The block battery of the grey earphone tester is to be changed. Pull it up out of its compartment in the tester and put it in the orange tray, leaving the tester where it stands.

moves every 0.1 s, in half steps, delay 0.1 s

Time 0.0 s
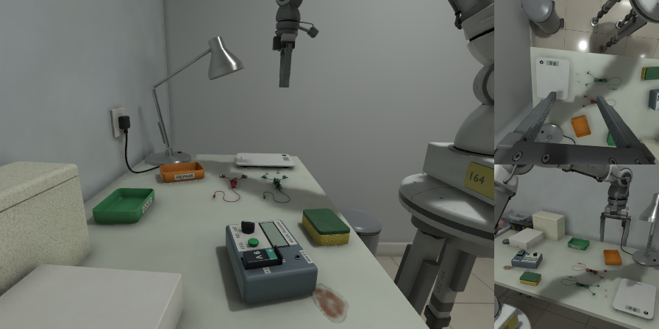C517 R531503471500600500501500400080e593421415

hold
R499502488
R496504470501498502494
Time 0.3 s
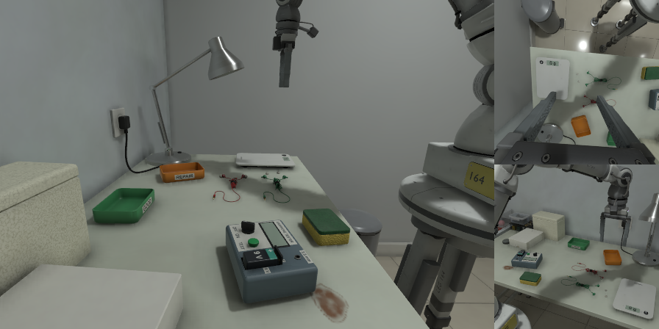C517 R531503471500600500501500400080e593421415

R490508443499498504500
R488514420500496506495
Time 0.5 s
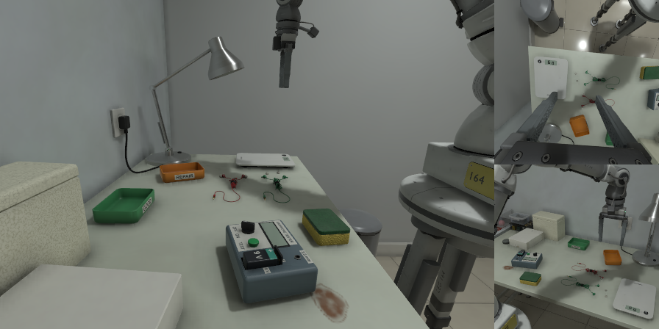C517 R531504468499600500501500400074e594420414

R483518399498496507500
R481522383498494507495
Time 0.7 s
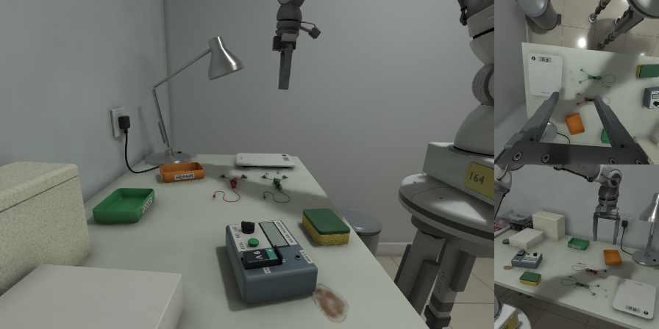C517 R529505460497600500502500400070e596418411

R481522374498494507500
R479524371500494508495
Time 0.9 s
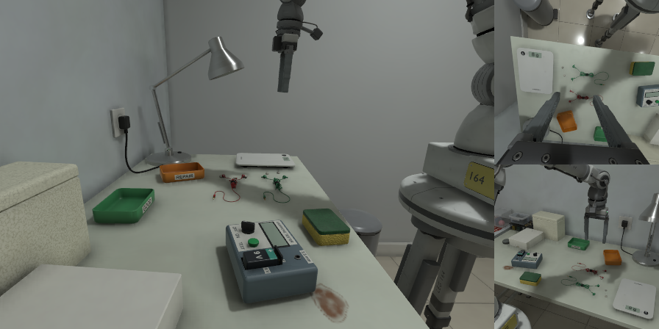C517 R527507449495600499504499400065e598416407

R481524374500494508500
R481528374498494509495
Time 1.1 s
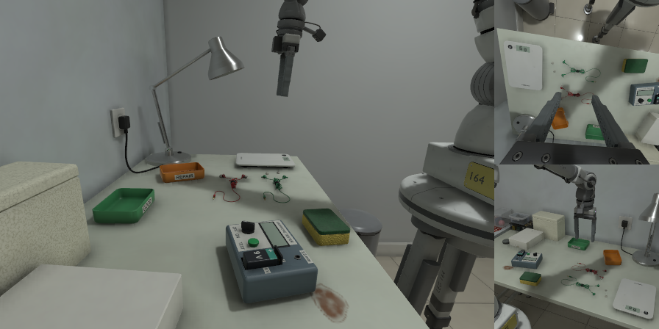C517 R525510436492600500506500400060e601414402

R481528374496494507500
R480528373498494509496
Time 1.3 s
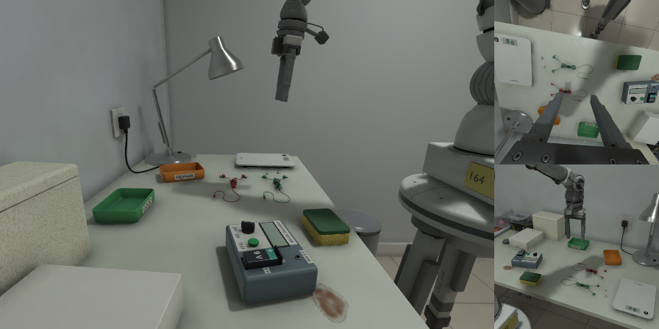C517 R523512425489599499508500400055e603413399

R481530374498494509500
R481532374498494509495
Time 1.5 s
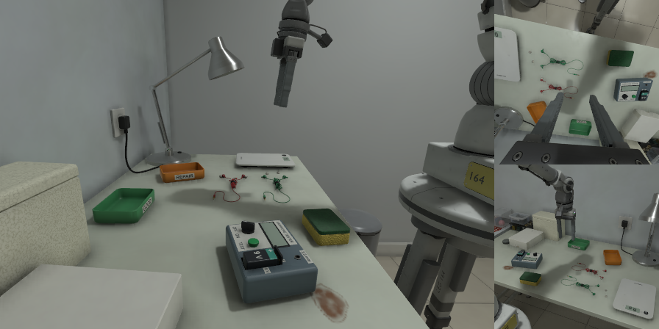C517 R521515413486599498510500400051e603413396

R479532377498494509500
R481534374498494509495
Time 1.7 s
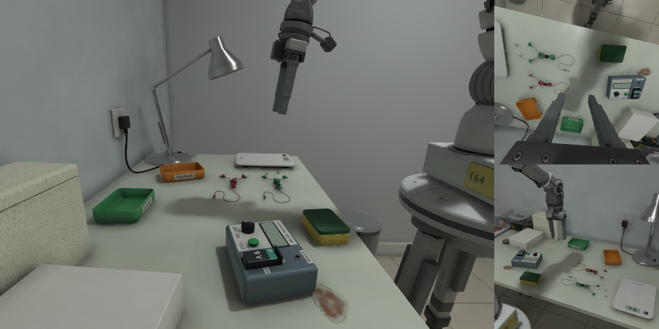C517 R519518401484599498512499401046e603413394

R481536374498494509500
R481538376498496507495
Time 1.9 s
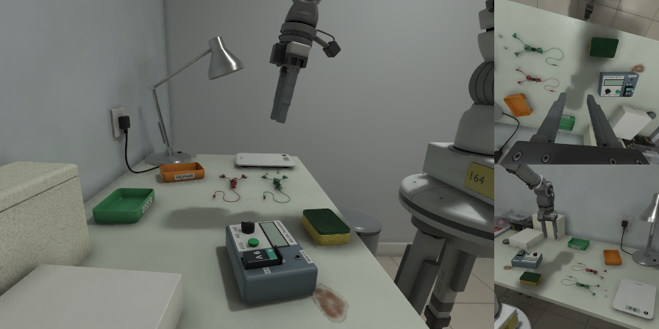C517 R517521389481598497514500401041e602413391

R479540377498494507500
R480542379498494509500
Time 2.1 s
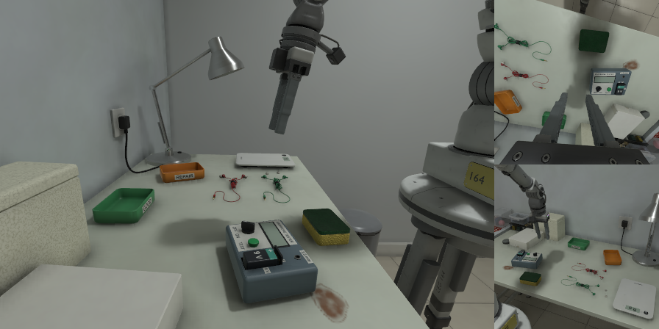C517 R515525377479598496515500401036e600414388

R480546381498494509500
R482550380498494509500
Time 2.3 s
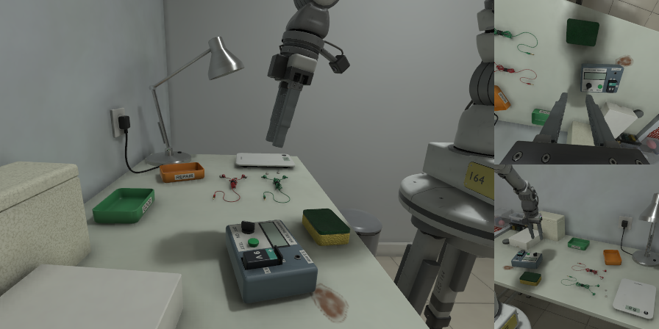C517 R513529366476597496517500402036e596416384

R481556383498494509500
R482560387498494509500
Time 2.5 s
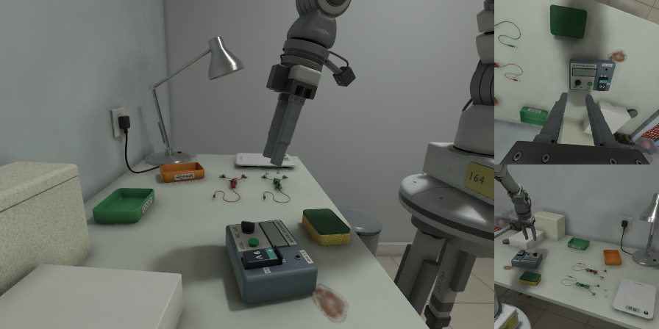C517 R511534355474596495519500402036e593418379

R483566399498496509500
R487568418498496509500
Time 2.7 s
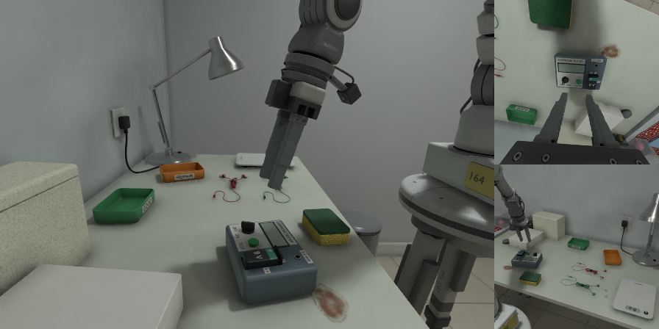C517 R510540344472596494521500402036e589421373

R491564440498496507500
R494554464497496505500
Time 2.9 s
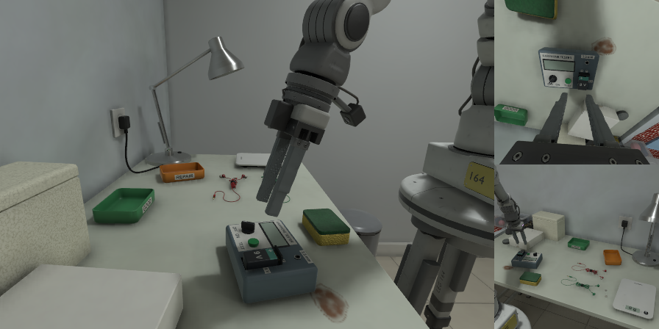C517 R508546337469595493522500402036e585425367

R495536483
R498522494
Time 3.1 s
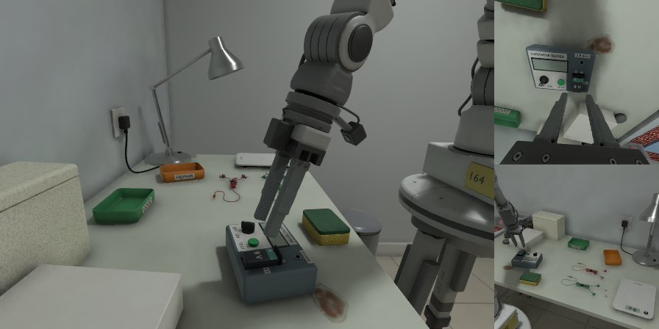C517 R508551334468594492523500403036e582428363

R499510498
hold
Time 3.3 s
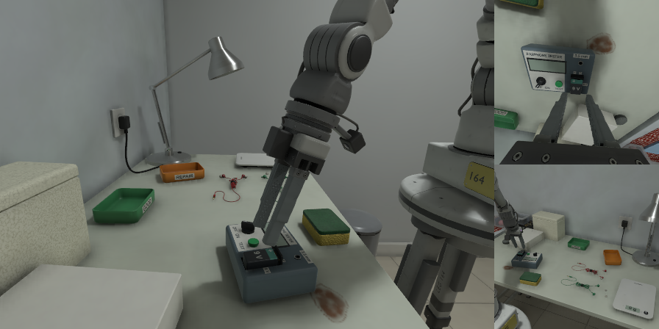C517 R508553333468594492523500403036e581430362

hold
R501502502
R501512502
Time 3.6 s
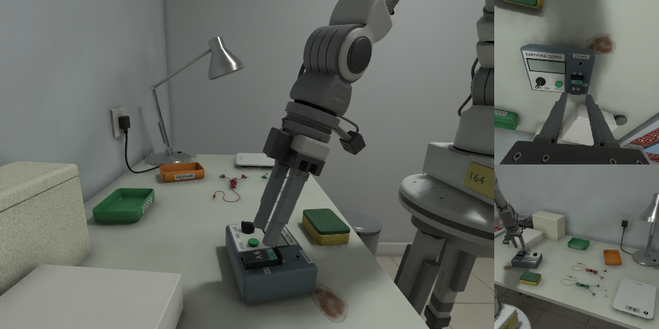C517 R508553333468594492523500403036e581430362

R501524502
R501536502
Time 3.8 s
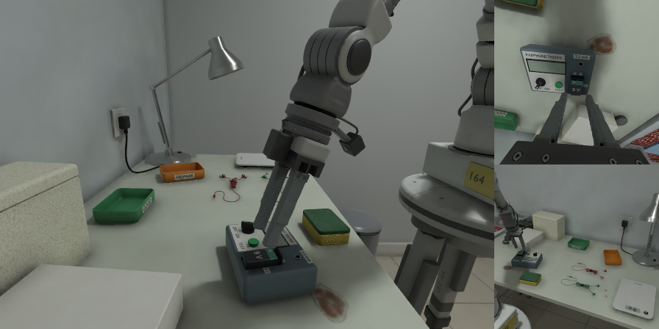C517 R508554334468594492523500403036e581430362

R501538502
R501536502
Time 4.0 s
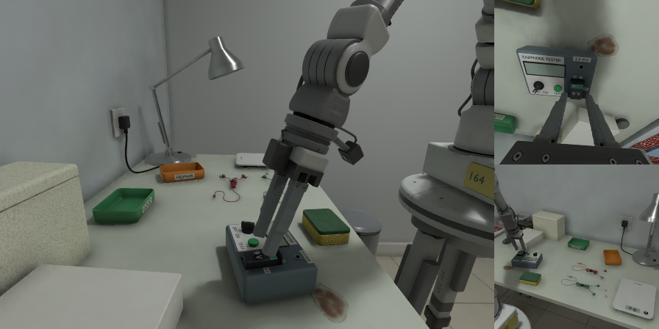C517 R508558334468594492523500403036e579432361

R501530502
R500522500
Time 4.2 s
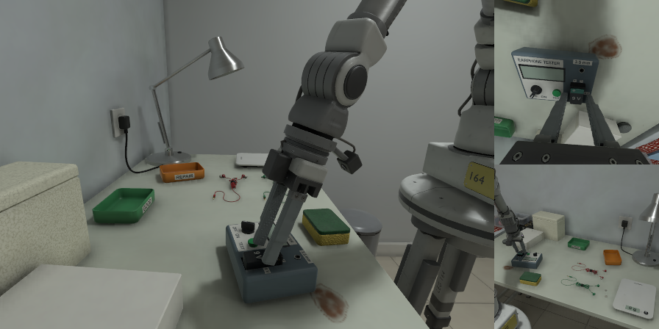C517 R508561334468594492523500403036e578434360

R500514500
hold
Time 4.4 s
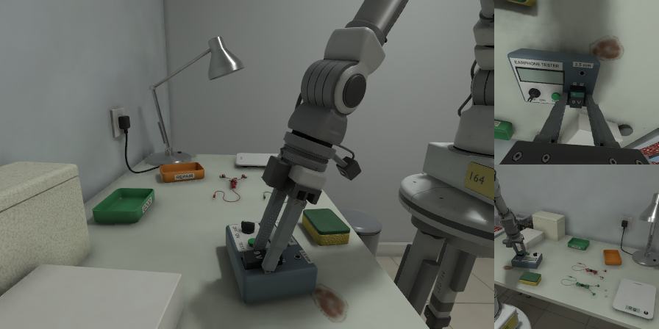C517 R508563334468594492523500403036e576435359

hold
R498502501500500500464
hold
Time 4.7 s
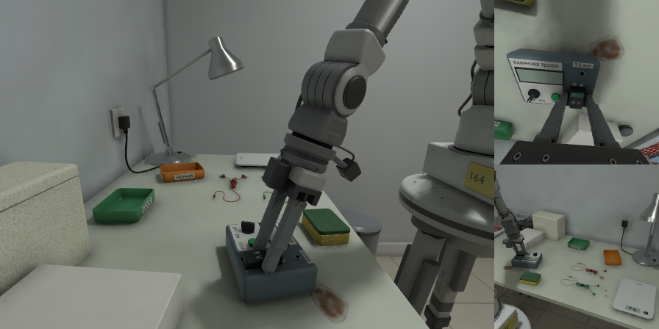C517 R508563334468594492523500403036e576435359

hold
hold
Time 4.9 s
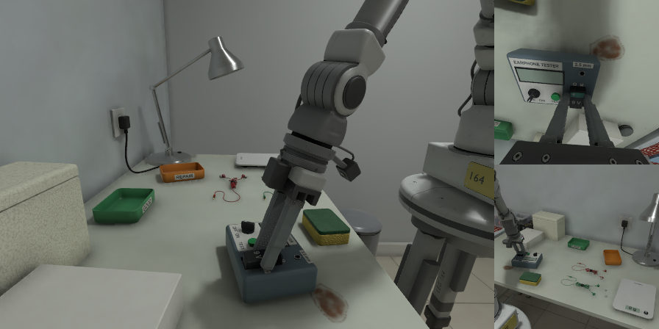C517 R508563334468594492523500403026e576435359

hold
R500502500493500498500
R501502502484500496500
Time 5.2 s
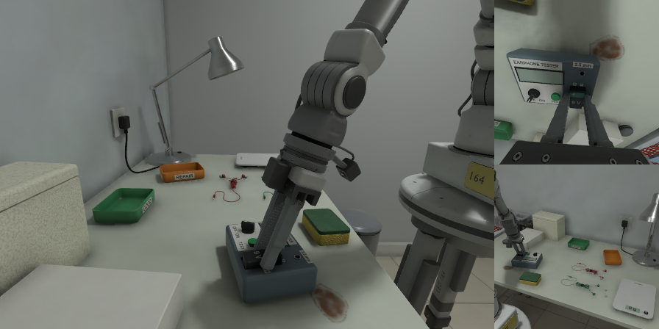C517 R508563334468594492523500403026e576435359

R499502504475500493500
R499500504471500492500
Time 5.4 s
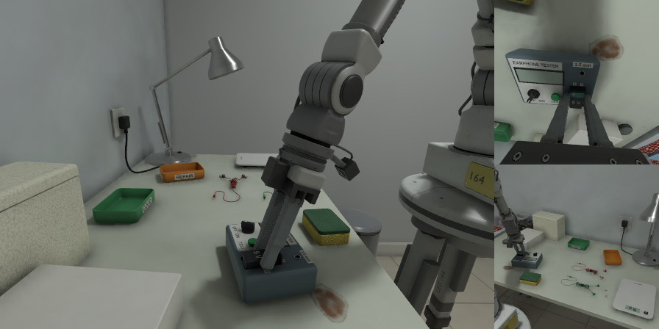C517 R508563334469594489523496403026e575435363

R499502504471500492500
R499500504476500495500
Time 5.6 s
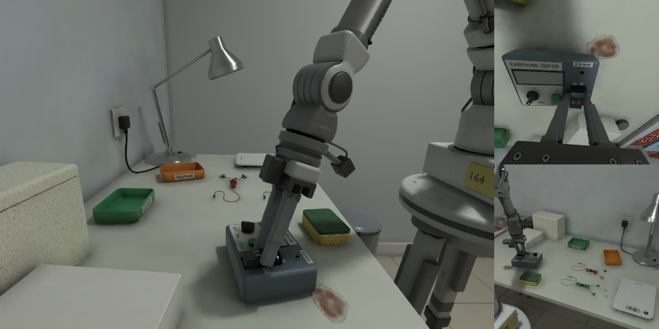C517 R508562334471594480523487404026e571435372

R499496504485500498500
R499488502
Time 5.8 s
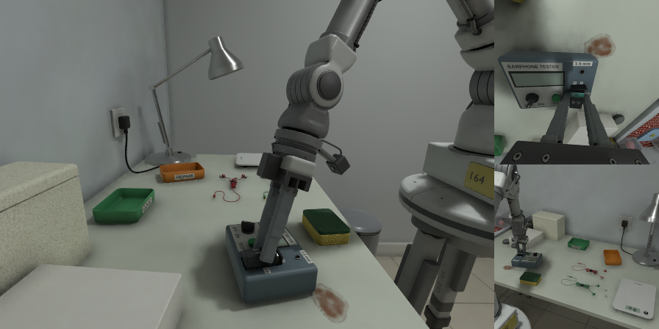C517 R508562335472592472523478405026e569436381

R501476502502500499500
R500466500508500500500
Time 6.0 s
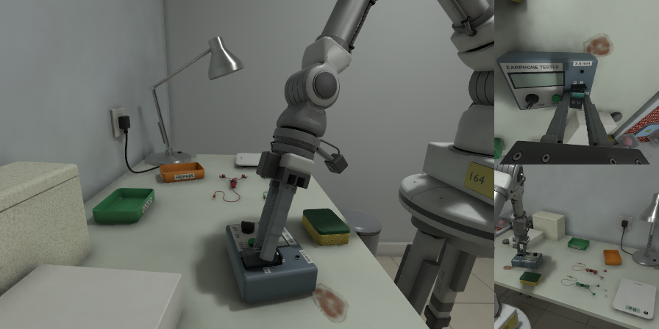C517 R508561335473591469523475406026e568436385

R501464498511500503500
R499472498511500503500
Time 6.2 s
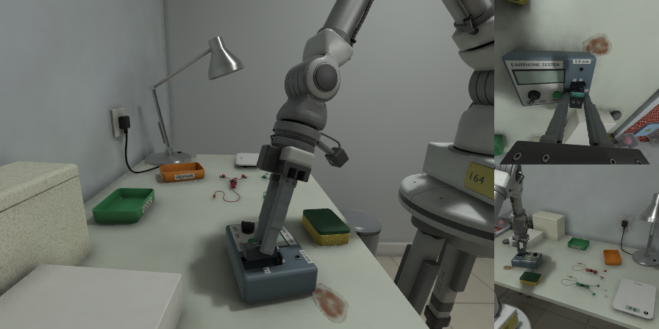C517 R508558335473592471523477405027e570434383

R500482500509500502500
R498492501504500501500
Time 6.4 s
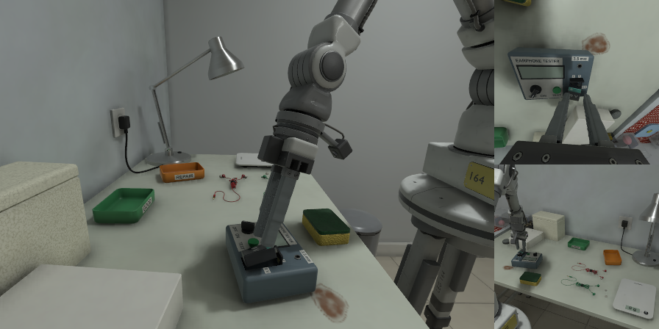C517 R508555335472593475523481405027e573432380

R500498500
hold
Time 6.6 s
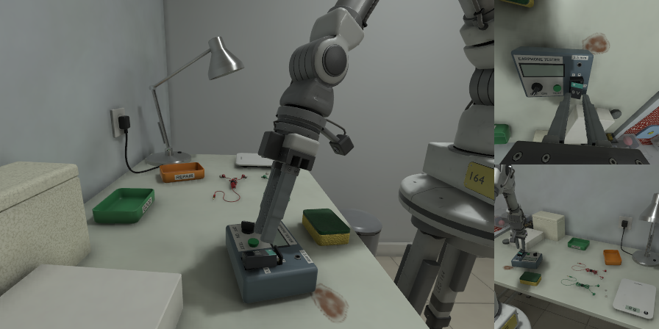C517 R508554335472593477523483404016e574431378

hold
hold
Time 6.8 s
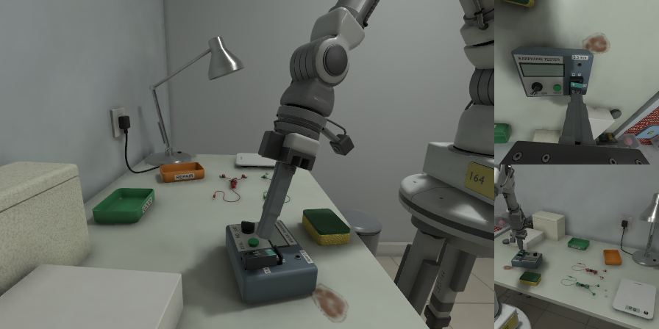C517 R508554335471593477523483404000e574431378

hold
R498502501498500499535
R496502499496500499500
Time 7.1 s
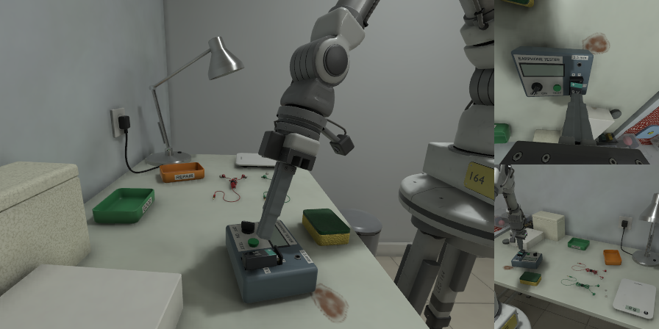C517 R508554335471593477523483404000e574431378

R494506500493500498500
R495510497491500498500
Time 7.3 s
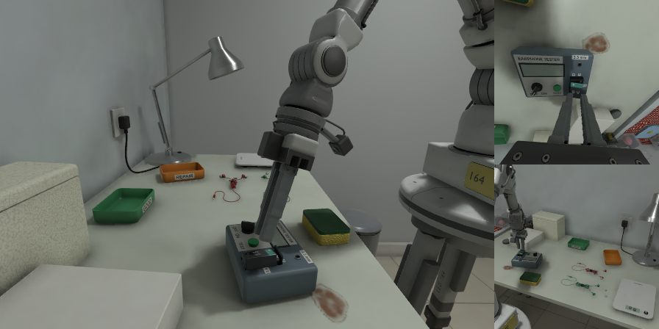C517 R507555335472593475523482404022e574431379

R496516499491500498500
R498518499
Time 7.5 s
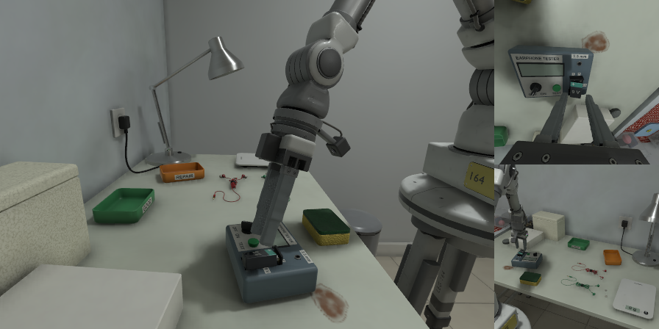C517 R507555334472592473523479405035e572432382

R499520498
R501522496
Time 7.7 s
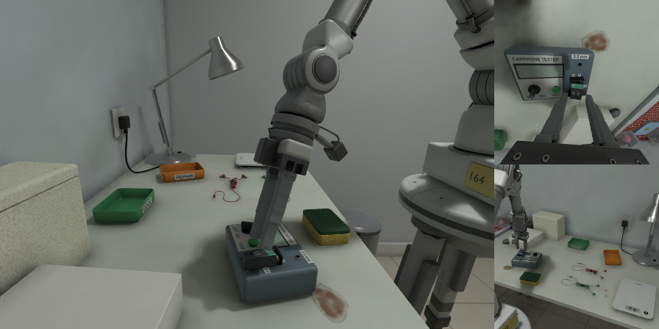C517 R506557334473592471523477405035e570434383

R501520496
R501516496
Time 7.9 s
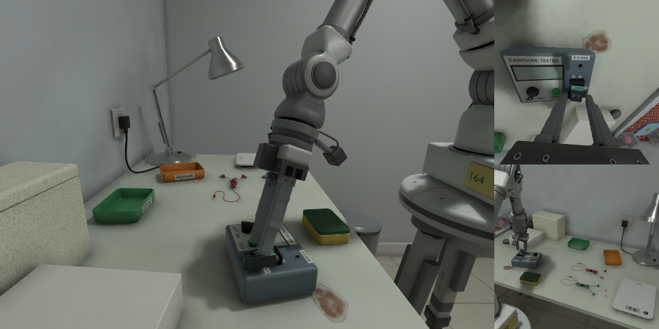C517 R506559334473592471523477405035e569435383

R499512496
hold
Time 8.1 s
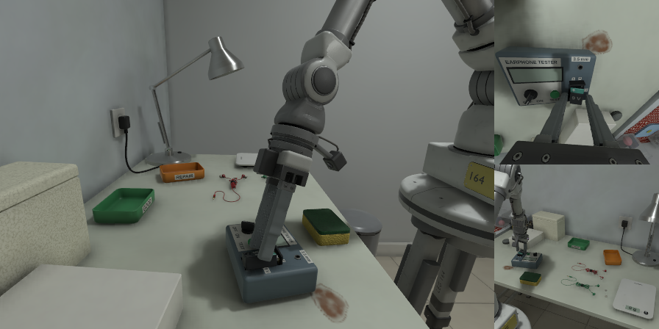C517 R506561334473592471523477405035e568436382

R500504500
hold
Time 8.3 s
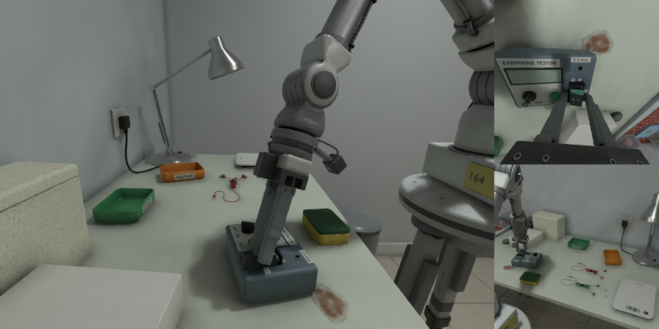C517 R506562333473592471523477405035e568436382

hold
R502504499
R502508499499500498496
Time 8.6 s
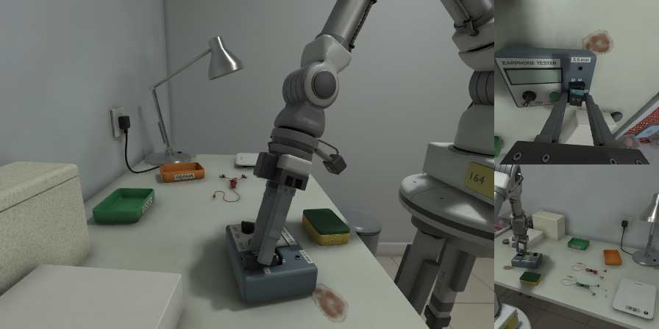C517 R506562333472592471523477405035e568436382

hold
R501508496
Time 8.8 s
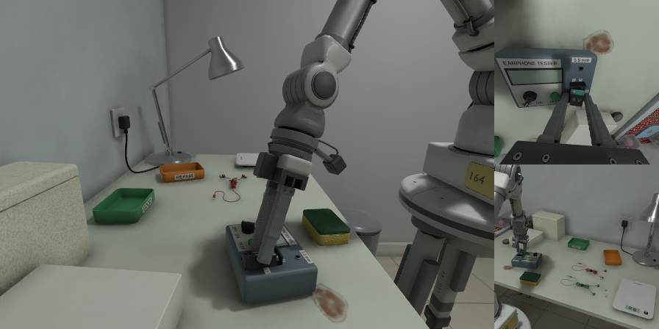C517 R506562334473592471523477405031e568437382

R501508496500500500469
hold
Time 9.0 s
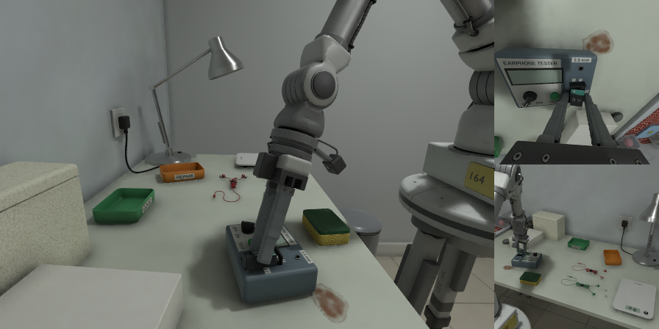C517 R506562334473592471522477405026e568437382

hold
hold
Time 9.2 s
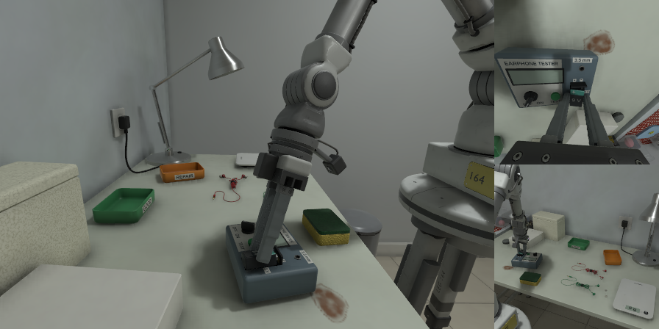C517 R506562334472592472522478405026e568437381

R502506493
R502500493
R502494493
R501480496
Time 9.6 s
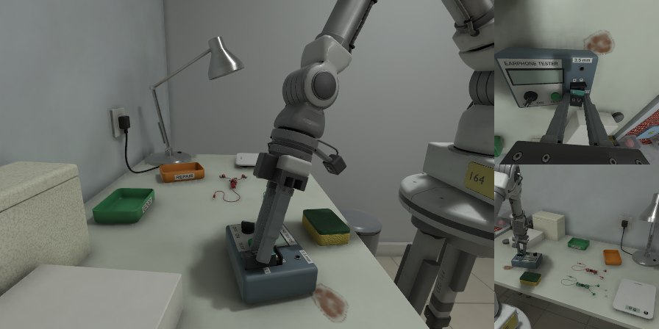C517 R506562334472592472523478405026e568436381

R498466501
R500460500
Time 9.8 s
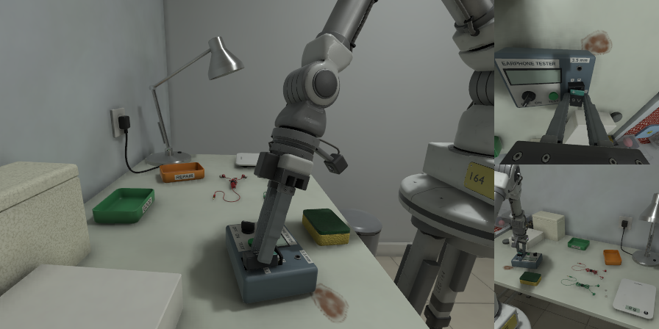C517 R507561333473592471523477405026e569436382

R500464500
R500480500
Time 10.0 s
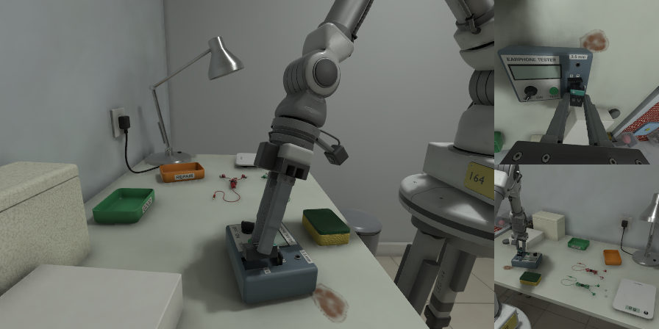C517 R506557333473592471523477405026e570434382

R500490500
hold
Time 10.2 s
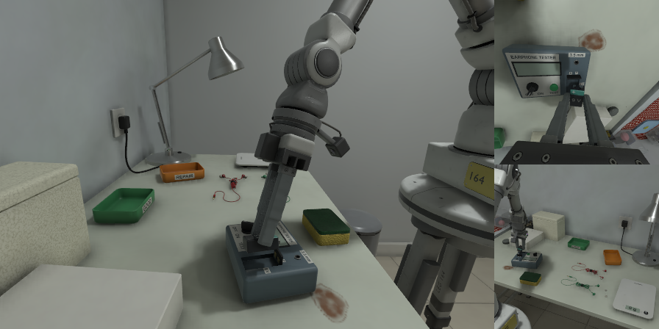C517 R507554333473592471523477405026e572432383

hold
R492494517500502500500
